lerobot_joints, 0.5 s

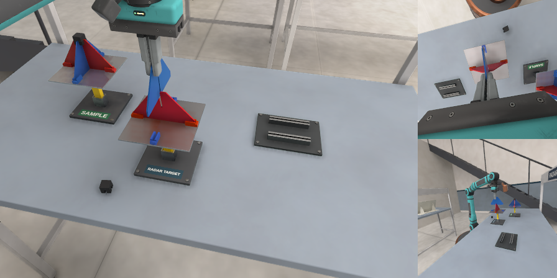R joints 47 -4 85 0 100 -23, 424 -393 281, -2 1 -100, 40 92 0, 2. Base. Camera -31 -393 557, 67 -16 -72, -22 -98 1
{"j1.pos": 47.2, "j2.pos": -4.1, "j3.pos": 85.1, "j4.pos": -0.2, "j5.pos": 99.9, "j6.pos": -23.5, "grip.pos": 2, "forward.pos": 0.0, "left.pos": 0.0, "turn_left.pos": 0.0}

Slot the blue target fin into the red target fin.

{"j1.pos": 47.3, "j2.pos": -4.5, "j3.pos": 87.1, "j4.pos": -0.2, "j5.pos": 98.3, "j6.pos": -23.6, "grip.pos": 0, "forward.pos": -0.1, "left.pos": -0.1, "turn_left.pos": 0.0}
